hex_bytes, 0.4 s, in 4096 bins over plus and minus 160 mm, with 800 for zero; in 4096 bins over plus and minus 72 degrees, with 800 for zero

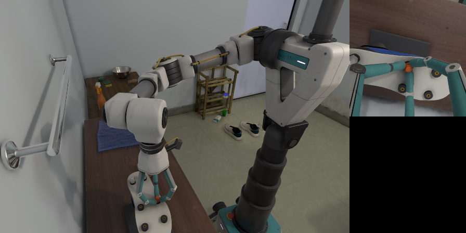R -56 523 364, 0 100 0, 12 0 -99, 10, tips 0 -11 198, 12 3 199, -7 9 199. Base. Camera 701, 0 54 84, 100 0 0

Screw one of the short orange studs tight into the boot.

8058018008008017F1FA08007A082788C84285379085083F800800800
